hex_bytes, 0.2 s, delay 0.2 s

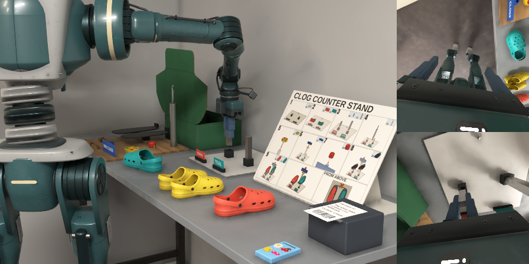R 103 404 1863, -1 100 1, 46 1 -89, 15. L -484 217 1709, 0 100 0, 100 0 -1, 110. Base. Camera 1294, 0 21 98, 100 1 0

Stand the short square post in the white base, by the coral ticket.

804800871800800800FF8800800800800800800000800800800
